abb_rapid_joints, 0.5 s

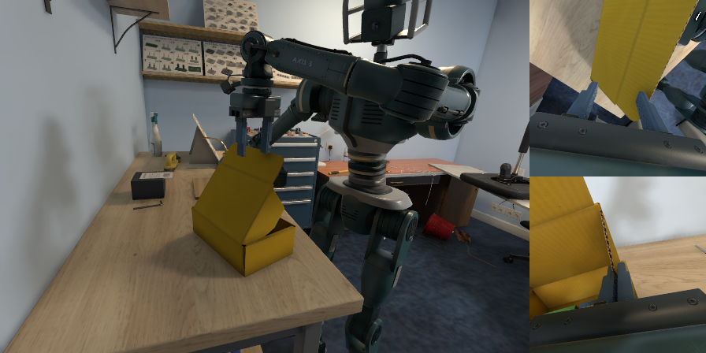R joints 22 45 -70 118 -53 -69 99, 473 -174 995, 100 -4 -7, -4 -100 -5, 3. L joints 91 8 -76 76 88 -103 -18, 490 -12 1152, 0 -2 -100, -100 -8 0, 60. Torso joints 500. Base. Camera 840 460 1267, -61 -74 -29, -78 62 5
T_ROB_R: MoveAbsJ [21.6,45.0,-69.7,118.0,-53.2,-69.5,99.2], vmax, fine, tool0;
T_ROB_R: g_MoveTo 2.7;
T_ROB_L: MoveAbsJ [91.3,8.3,-75.9,75.8,88.1,-102.9,-18.0], vmax, fine, tool0;
T_ROB_L: g_MoveTo 59.9;
Set_torso [499.8];
Set_base [0.0,0.0,0.0];

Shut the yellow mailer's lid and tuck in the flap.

T_ROB_R: MoveAbsJ [21.7,44.8,-69.6,117.8,-52.6,-69.7,98.9], vmax, fine, tool0;
T_ROB_R: g_MoveTo 3.3;
T_ROB_L: MoveAbsJ [85.6,10.3,-78.5,85.0,85.1,-100.1,-13.6], vmax, fine, tool0;
